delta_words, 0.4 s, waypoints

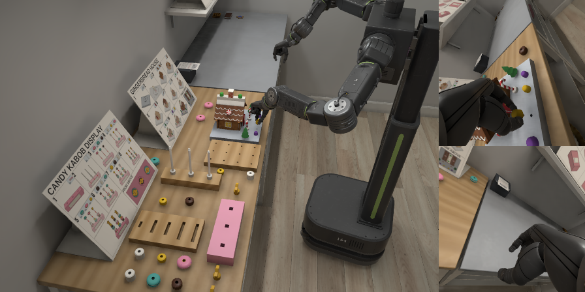R 293 806 1724, 0 100 0, -78 0 62, 20, tips 13 17 105, 13 62 106, 5 36 62, -8 34 56, -18 33 50. L 156 901 1331, -25 97 -8, 32 1 -95, 5, tips 13 -26 104, 13 -50 105, 6 -38 52, -8 -35 47, -18 -35 43. Base. Camera 969, -1 62 79, 100 1 0

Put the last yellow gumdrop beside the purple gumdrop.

R right 0 tipaway 0 open 1t500500500m500500500r500500500l499500500 L right 1 down 11 tipaway 0 close 5t501488496i502511496m500500500r500500500l500500500 B500500500
